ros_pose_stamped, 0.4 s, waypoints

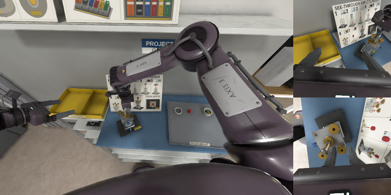R 504 35 176, 0 -1 -100, 100 -1 0, 30. L 477 332 309, 61 -54 -57, -67 -75 0, 110. Base. Camera 132 -11 703, 64 -12 -76, -19 -98 0
right_pose: {position: {x: 0.5042, y: 0.0355, z: 0.1764}, orientation: {x: 0.712, y: 0.702, z: -0.001, w: 0.003}}
right_gripper: {position: 0.0300}
left_pose: {position: {x: 0.4769, y: 0.3317, z: 0.3087}, orientation: {x: 0.829, y: -0.316, z: 0.431, w: 0.164}}
left_gripper: {position: 0.1100}
base: {forward: 0.0000, left: 0.0000, turn_left: 0.000}

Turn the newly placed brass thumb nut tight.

right_pose: {position: {x: 0.5042, y: 0.0358, z: 0.1770}, orientation: {x: 0.356, y: 0.935, z: -0.001, w: 0.003}}
right_gripper: {position: 0.0000}
left_pose: {position: {x: 0.4770, y: 0.3318, z: 0.3090}, orientation: {x: 0.829, y: -0.317, z: 0.432, w: 0.163}}
base: {forward: -0.0003, left: -0.0002, turn_left: 0.000}
